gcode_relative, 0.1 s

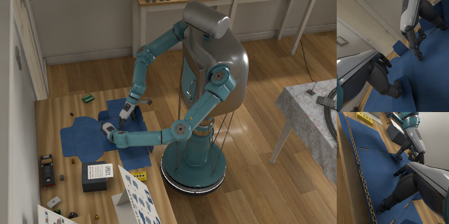R 494 62 13, 3 0 -100, 81 58 2, 71, tips 15 -13 123, 15 102 125, 6 43 74. L 616 129 32, 21 -34 -92, -30 87 -39, 30, tips 17 -16 108, 16 -78 109, 6 -43 74. Base. Camera 744 1349 1453, -25 -66 -71, -96 29 7

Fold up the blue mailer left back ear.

T1 G91 G1 X0.0 Y0.0 Z0.0 A0.0 B0.0 C0.0 S56.2
T2 G91 G1 X-0.1 Y9.1 Z4.7 A2.1 B0.7 C0.1 S15.6
